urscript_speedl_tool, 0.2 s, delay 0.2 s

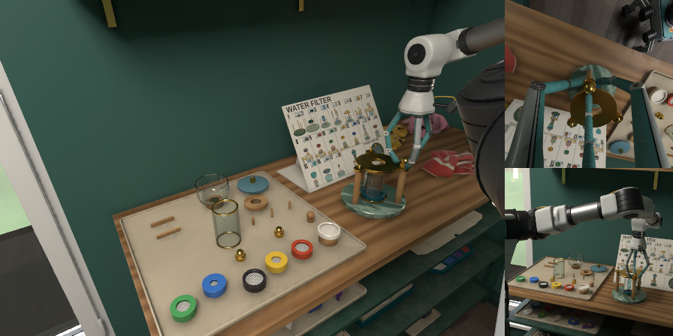R 405 419 780, 0 100 0, -94 0 -33, 32, tips 0 -21 199, 19 11 199, -20 11 199. Base. Camera 575, -3 47 88, 100 6 0

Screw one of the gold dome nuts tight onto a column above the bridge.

speedl(in_tool([-0.001, 0.001, -0.003, -0.01, 0.00, -2.04]), a=5)
rq_move(206)
set_thumb([0.000, 0.000, 0.000])
set_index([0.000, 0.000, 0.000])
set_middle([0.000, 0.000, 0.000])
set_base([0.000, 0.000, 0.00])
